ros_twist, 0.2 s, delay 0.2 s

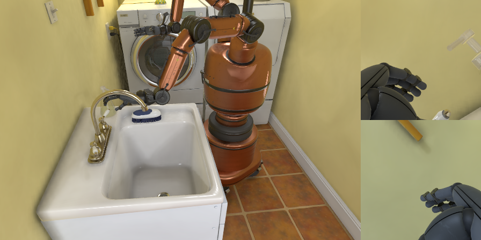R 543 -85 1166, 51 86 7, 86 -50 -11, 81, tips 13 -10 103, 18 89 104, 3 90 105, -11 90 102. L 677 418 987, 80 -3 -60, -60 -18 -78, 48, tips 13 -9 104, 18 -70 106, 4 -69 105, -10 -70 102. Camera 457 1294 1483, -7 -82 -56, -99 10 -2

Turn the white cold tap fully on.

right_twist: {linear: {x: 0.000, y: 0.000, z: 0.000}, angular: {x: 0.00, y: 0.00, z: 0.00}}
right_gripper: {position: 0.081}
right_thumb: {thumb_x: 0.000, thumb_y: 0.000, thumb_z: 0.000}
right_index: {index_x: 0.000, index_y: 0.000, index_z: 0.000}
right_middle: {middle_x: 0.000, middle_y: 0.000, middle_z: 0.000}
right_ring: {ring_x: 0.000, ring_y: 0.000, ring_z: 0.000}
left_twist: {linear: {x: 0.062, y: -0.008, z: -0.067}, angular: {x: 0.03, y: 0.02, z: -0.04}}
left_gripper: {position: 0.039}
left_thumb: {thumb_x: 0.000, thumb_y: -0.023, thumb_z: -0.002}
left_index: {index_x: 0.000, index_y: 0.019, index_z: 0.000}
left_middle: {middle_x: 0.000, middle_y: 0.014, middle_z: 0.000}
left_ring: {ring_x: 0.000, ring_y: 0.009, ring_z: 0.000}
